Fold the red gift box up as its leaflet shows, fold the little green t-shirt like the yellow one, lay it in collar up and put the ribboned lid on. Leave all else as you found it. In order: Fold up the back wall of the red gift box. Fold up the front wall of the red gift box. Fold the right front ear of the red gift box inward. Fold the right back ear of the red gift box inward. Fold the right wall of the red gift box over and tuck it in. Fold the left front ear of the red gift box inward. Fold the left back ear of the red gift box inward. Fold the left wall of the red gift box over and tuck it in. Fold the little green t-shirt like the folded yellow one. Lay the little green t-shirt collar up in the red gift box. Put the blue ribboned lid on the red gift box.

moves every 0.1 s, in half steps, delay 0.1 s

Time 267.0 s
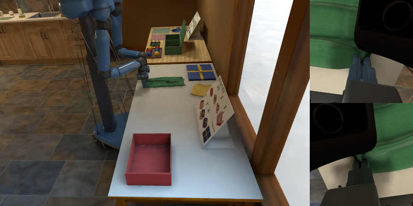C534 R461741673504600500600496494002e392681629 L463741703503600499400504506005e401681756

hold
hold
hold
R507496498498500499500 L509496502
R514486499 L514488502501500498500
R518482500 L518482500
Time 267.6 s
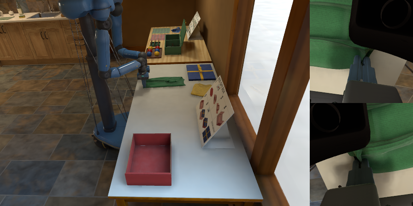C534 R462740672504600500600496495002e392681630 L463740703504600499400504506004e401681756

R518480500501500498500 L520480498
R521478500500500497500 L521478500
R521476500 L521476500500500497500
R524476499500500497500 L524474499
R527474499 L526474501501500498500
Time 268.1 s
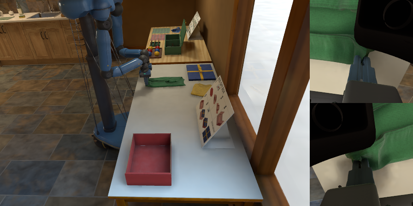C534 R467734672505600500600495495002e395682632 L469735703505600499400505505004e404682753

R528472500 L528474500501500498500
R528472500498500499500 L530472499500500497500
R531470500500500497500 L531470500
R531470500 L531470500
R533470499500500497500 L533470499501500498500
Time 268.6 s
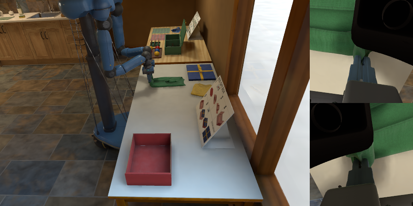C534 R475727672507600500600493495002e401682636 L477727703507600499400507505004e409682749

R534470500 L535470498
R535470498 L534470500500500497500
R534474500 L534472500
R520484501 L521484500
hold
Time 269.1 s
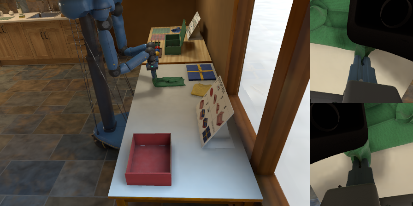C534 R484719672508600500600492495002e410682640 L486719703508600499400508505004e416682744

hold
hold
hold
hold
hold
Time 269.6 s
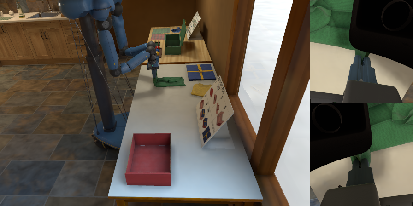C534 R485718672508600500600492495002e411682641 L487718703508600499400508505004e417682743

hold
hold
R516490500 L516488500
R533480499500500497500 L531478500
R538478498 L540478499
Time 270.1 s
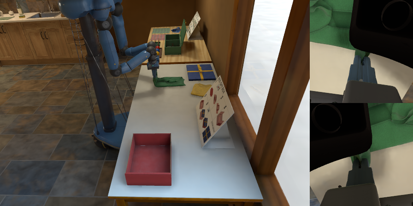C534 R486717672508600500600492495002e412682641 L488717703508600499401509505004e418682743

R540480499 L540482499
R540484499 L538484501
R537488500 L538488501
R537492500 L537492500
R537494500500500500500 L537494500
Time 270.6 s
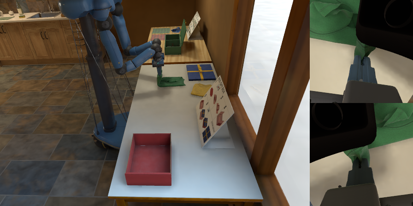C534 R497713672509600499599491495002e422681645 L499713703508600499400508505004e427681738

R537500500 L537498500
R537504500 L538504498
R537506500500500503500 L538508498500500500500
R537510500 L536510501500500503500
R537514500 L536514501
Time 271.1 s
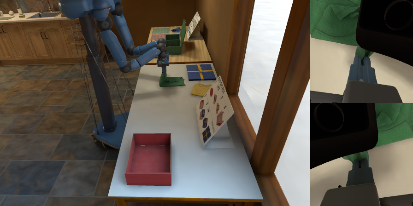C534 R507713672507600499600493495002e431678647 L509713703508600500400508505004e436679735

R534518500500500500500 L535518498
R533520501500500503500 L533520499502500501500
R531522500 L533522499500500503500
R533524499500500503500 L531524500
R531526497 L531526500499500502500
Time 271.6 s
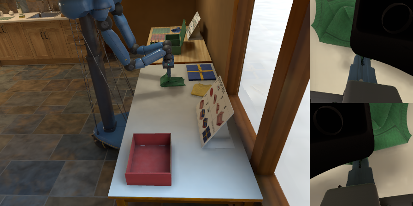C534 R517718672505600500600495495002e439675649 L519718703505600500400505505004e444676733

R531526500 L531528500500500503500
R528528500500500503500 L528526500
R526528501 L526526501
R524526499 L524528499500500503500
R521526500500500500500 L524526499
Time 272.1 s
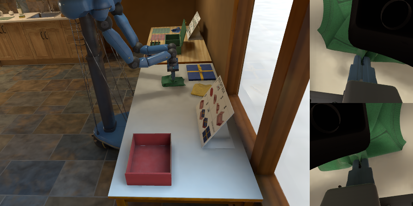C534 R525726672502600500600498495002e447672650 L527726703503600500400503505004e451672731

R523524501500500503500 L521524500
R521524500 L518522500500500500500
R518520500 L518520500500500503500
R516518500500500500500 L516518500
R513516500 L513516500
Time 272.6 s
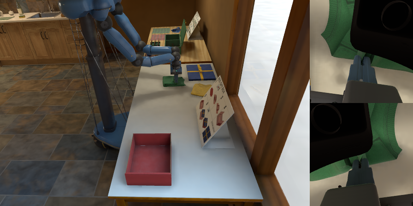C534 R531733672501600500600499495002e454668651 L533733702501600500400501505004e458668730

R506508500 L507510501
hold
hold
hold
R500500500
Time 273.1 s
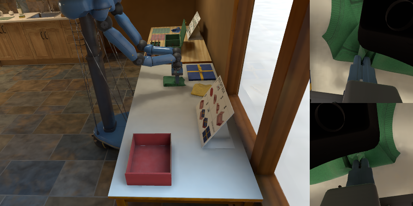C534 R533735672501600500600499495002e456666652 L535735702500600500400500505004e460667729

hold
L501500498
hold
hold
hold
R507500501 L507498501
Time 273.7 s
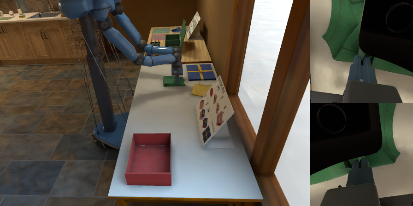C534 R533735672501600500600499495002e456666652 L535735702500600500400500505004e460667729

R516500500 L516498500
R518500500 L518500500
R518500500502500501506 L516502500500500500510
R516500500 L516500500500500500505
R514498499498500499520 L513498500500500500519
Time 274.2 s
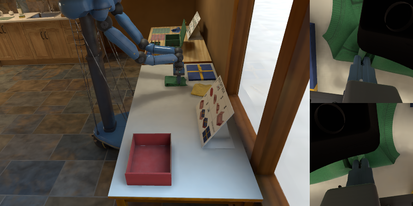C534 R537735672500600500600500495002e460663652 L539735702500600500400500505004e464664728

R511498499498500496500 L511498499500500497500
R511498499501500496526 L511500499500500497526
R511498499500500497500 L511498499501500496500
R514498499500500497500 L513498500500500494500
R516498500500500494500 L514498499
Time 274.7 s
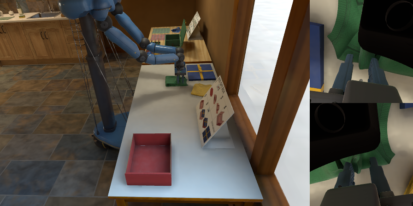C534 R541735672503600500600497495030e463661653 L542735702503600500400503505030e466662728

R517498499500500494500 L518498500498500496500
R520498498500500494500 L523496498500500494500
R523498498500500494500 L521498500500500494500
R521498500500500494500 L520498498500500494500
R520496498 L518496500501500496500
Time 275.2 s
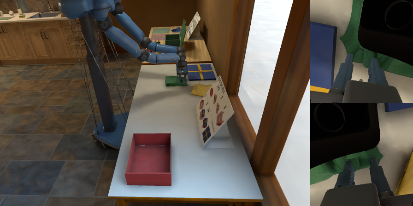C534 R546735671508600500600492495030e465659653 L548735702507600499400507505030e469660727

R514496499501500496500 L514494499501500496500
R508494499501500496500 L508494499500500494500
R500484500500500497500 L501486498
R494472500 L494474500
R489462501500500497500 L489460501
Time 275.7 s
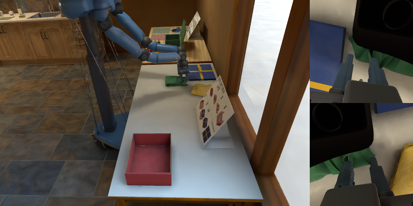C534 R549732671511599500599489495030e466658653 L550732702511599499401511505030e470659727

R486454501 L484452500500500497500
R480458502 L480458502
R476468501 L477468502
R473480501 L473482501
R469490503 L469492500500500503500
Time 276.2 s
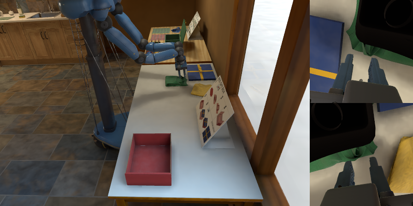C534 R543722671512599500599488495030e460664652 L545722702513599499401513505030e463665729

R461496503500500503500 L460496501
R452496501499500504500 L452496501500500506500
R443498502499500507500 L443496502500500506500
R438498503501500508500 L438496503500500506500
R432498503501500508500 L432500503501500508500
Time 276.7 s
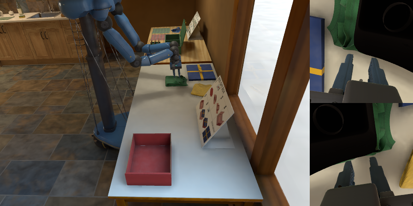C534 R531721672508600499600492495030e450670651 L533720702509600499401509505030e454670731

R432500503501500508500 L433500502499500510500
R457500501 L457500501
R487500500
R500500500 L500500500502500501500
hold
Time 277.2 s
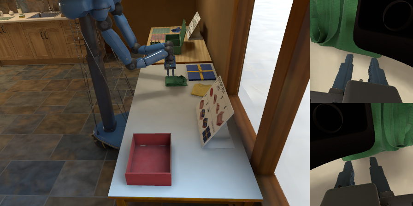C534 R519720672504600500600496495030e442674649 L521720703504600499400504505030e446675733

hold
L499500502
hold
L499500502
L499500502
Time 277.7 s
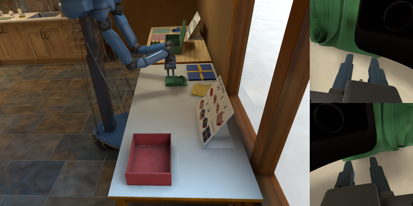C534 R520720672504600500600496495030e442674649 L521720703504600500400504505030e446675733

hold
hold
hold
R483508501500500494500 L484506500500500494500
R468516504499500492500 L467516499501500490500
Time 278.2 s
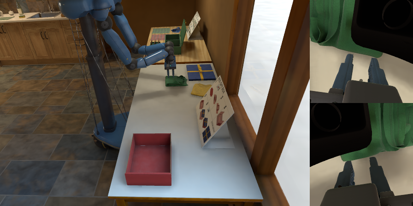C534 R520720672504600500600496494030e442674649 L521721703504600500400504505030e446675733

R462520505499500489500 L462520499499500489500
R466518506499500489500 L466518497498500490500
R473520504499500492500 L473520498499500492500
R480522502501500493500 L479522500501500493500
R485522503500500494500 L484522500500500494500
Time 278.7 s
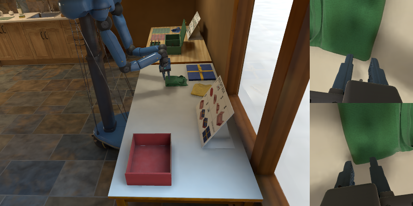C534 R511726673513599499599487495030e429679647 L512726703514599499401514505030e434679736

R489522501 L490522499
R494522500 L493524499
R497526500 L497526500
R497528500 L500526500
R497526500 L500526500
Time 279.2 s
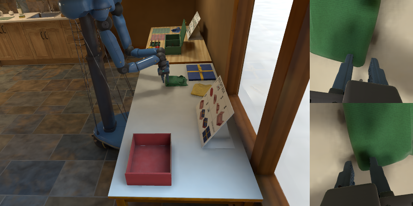C534 R509733674515599499599485495030e425680646 L510733703515599499401515505030e429680738

R500524500 L498522499
R500520500 L497520500
R500516500 L500518500
R500514500 L500516500
R500512500 L500510500
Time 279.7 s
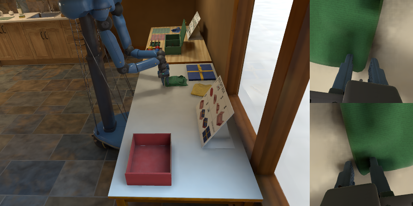C534 R508739674515599499599485495030e425680646 L510739703515599499401515505030e429680738

R500510500 L500508500
hold
hold
hold
hold
hold
